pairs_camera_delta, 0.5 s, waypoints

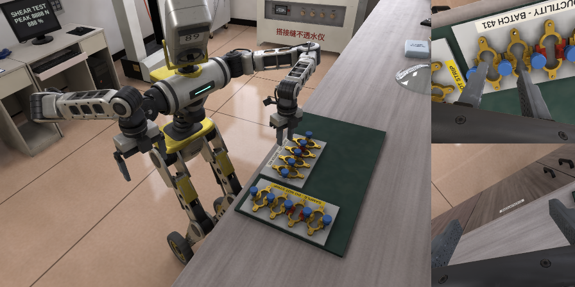R -196 61 878, 8 77 63, 74 -47 48, 110. L 256 -15 1156, 9 77 63, 86 -38 35, 38. Base. Camera 881, -8 -77 -63

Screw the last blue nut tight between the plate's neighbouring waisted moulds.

R: position x=+0 y=+0 z=+0 | L: position x=-8 y=-19 z=-8 rotation rx=+0.2 ry=-0.1 rz=+0.0 | base forward=+0 left=+0 turn_left=+0.0
